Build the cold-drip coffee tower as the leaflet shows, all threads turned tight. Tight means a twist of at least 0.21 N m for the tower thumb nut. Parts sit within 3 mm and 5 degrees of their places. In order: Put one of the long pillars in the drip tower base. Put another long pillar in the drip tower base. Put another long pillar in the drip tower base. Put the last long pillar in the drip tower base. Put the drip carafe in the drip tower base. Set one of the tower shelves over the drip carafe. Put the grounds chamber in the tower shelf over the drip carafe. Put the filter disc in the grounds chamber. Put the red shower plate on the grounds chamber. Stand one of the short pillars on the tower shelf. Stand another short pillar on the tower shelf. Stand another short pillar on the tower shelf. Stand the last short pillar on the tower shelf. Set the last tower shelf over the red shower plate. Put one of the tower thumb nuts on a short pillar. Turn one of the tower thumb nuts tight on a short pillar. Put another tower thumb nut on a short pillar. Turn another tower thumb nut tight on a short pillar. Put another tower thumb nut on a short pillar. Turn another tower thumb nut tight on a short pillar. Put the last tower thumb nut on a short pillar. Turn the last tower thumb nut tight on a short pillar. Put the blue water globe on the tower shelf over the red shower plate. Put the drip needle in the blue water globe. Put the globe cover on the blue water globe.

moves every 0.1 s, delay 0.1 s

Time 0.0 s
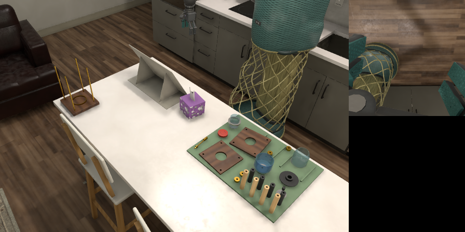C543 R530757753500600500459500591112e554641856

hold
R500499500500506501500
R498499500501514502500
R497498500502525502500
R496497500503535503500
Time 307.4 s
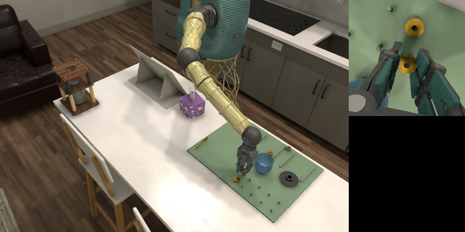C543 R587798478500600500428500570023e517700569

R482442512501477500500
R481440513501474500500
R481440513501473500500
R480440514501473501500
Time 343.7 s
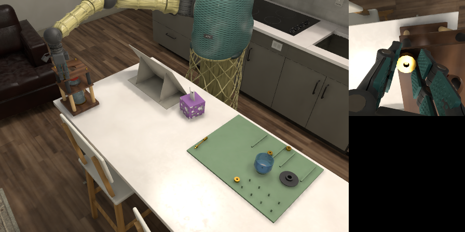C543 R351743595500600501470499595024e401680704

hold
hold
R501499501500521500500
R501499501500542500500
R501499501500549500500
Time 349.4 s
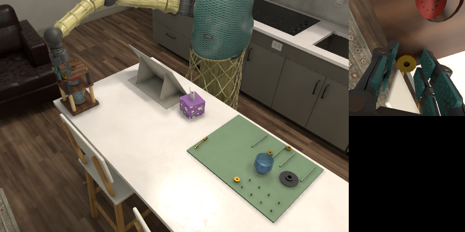C543 R351743595500600500599500517035e402676704

R501499499500450500500
R501499500500451500500
R501500500500460500500
R501499500500480500500
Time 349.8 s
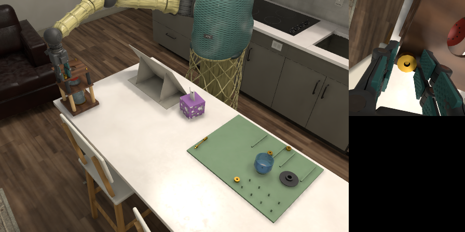C543 R351743595500600501560499580035e402678704

R501499500500495500500
hold
R501499500500500500465
hold
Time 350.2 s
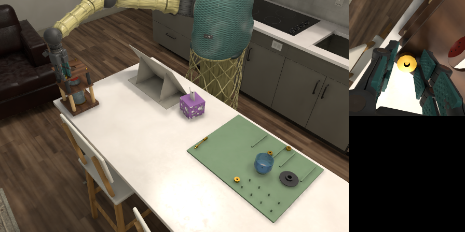C543 R351743595500600501544499590035e402679704

hold
hold
hold
hold
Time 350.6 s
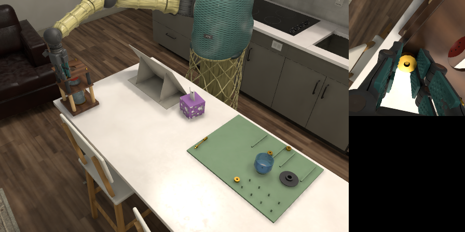C543 R351743595500600501544499590024e402679704

R501499500500521500500
R501499500500543500500
R502499500500549500500e502491498
R502499500500549500500
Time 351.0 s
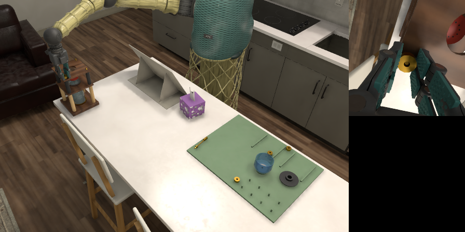C543 R351743595501600500577499564024e402678704

R502499500501550501500
R502499500501550500500
R502499500500549500500
R502499500500549500500
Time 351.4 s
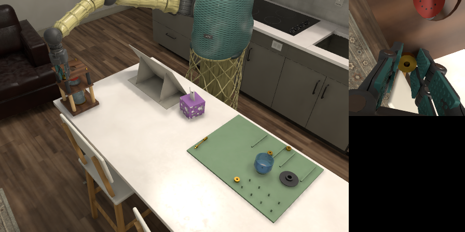C543 R351743595500600501600500494023e403675703

R501499500500550500500
R502499500500550500500
R502499499500550500500
R502499499501551500500
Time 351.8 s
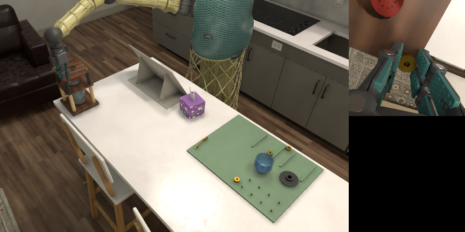C543 R351744595500600500568500427023e404672703

R502499499501552500500
R502499499500552500500
R502499500500552500500
R502499500500552500500
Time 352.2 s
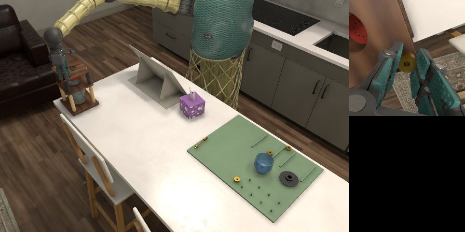C543 R351744595500600501495501400023e405670702

R502499499500552500500
R502499499500552500500
R502499499501544500500
R501499500500500500500
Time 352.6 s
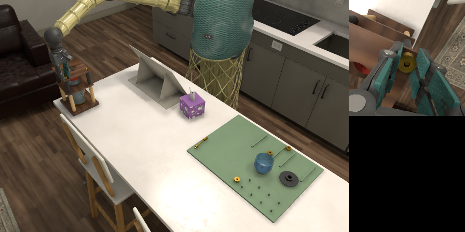C543 R351744595500600500427500432023e407667701

hold
R501499500
hold
hold
R501499499500501500500
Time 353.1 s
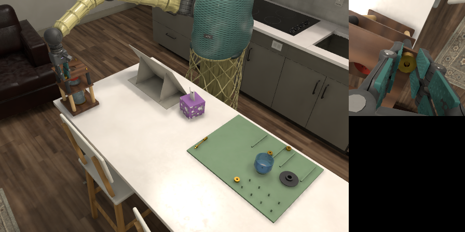C543 R351744595500600501432501427023e407667700

R501499499500511500500
R501499499500520500500
R501499500500515500500
R501499500500506500500
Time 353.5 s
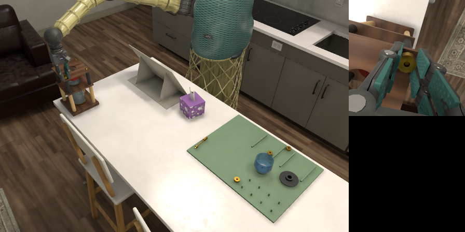C543 R351744595500600501420501440023e407666700

hold
hold
R501499499500509500500
R501499499500515500500
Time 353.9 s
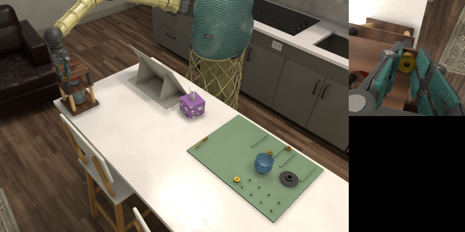C543 R351744595500600501418501443023e407666700

R501499499500511500500
hold
hold
R501499500500509501500
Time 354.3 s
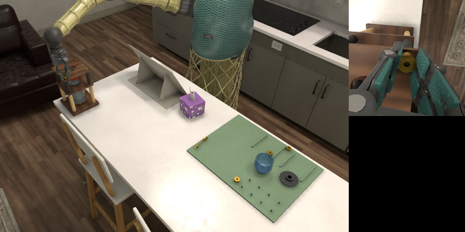C543 R351744595500600501412501453023e407665700

R501499500500515501500
R501499500500511500500
hold
hold
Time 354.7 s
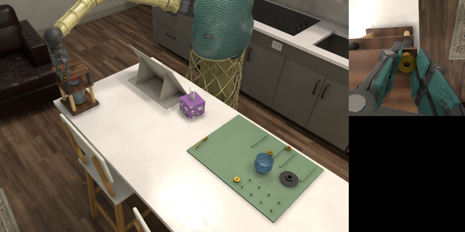C543 R351744595500600501406500466023e408665699

R501499499500501500521
hold
hold
hold
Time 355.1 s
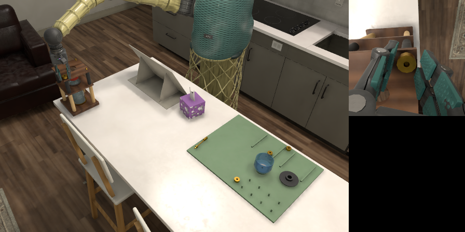C543 R351744595500600501406500467044e408665699

R501498501
R501490501500499500500
R501482500500495500500
R502483499499485500500
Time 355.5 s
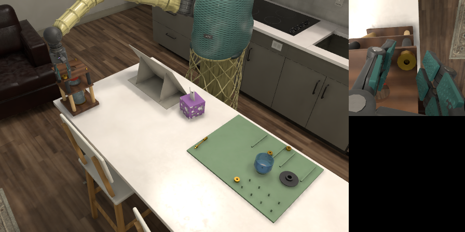C543 R351741595500600501406500465044e408664700

R502490499499475500500
R500496500500473501500
R500498500500476501500
R501498499500483500500
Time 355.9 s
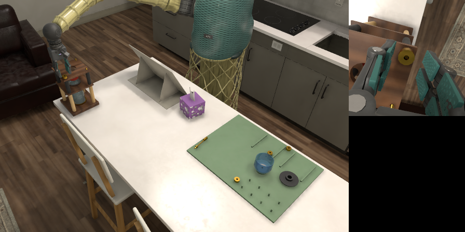C543 R351737595500600500424500435044e408664701

R501498500500489500500
R501498500500494500500
hold
hold
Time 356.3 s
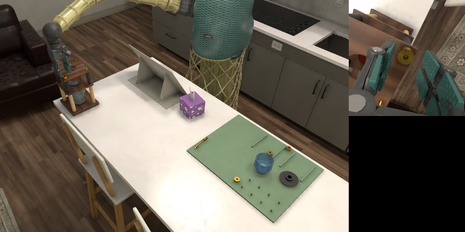C543 R351737595500600500435500424044e407664701

hold
B500500505
B500500513
B500500523
R503499497 B500500533
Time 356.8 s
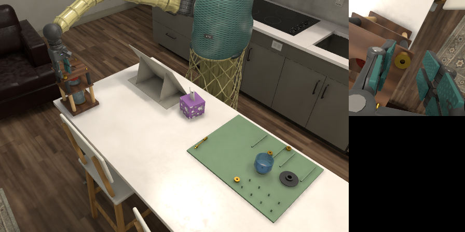C543 R354737591500600500436500423044e408664698

B500500541
B500500549
R502499499 B500500556
B500500563
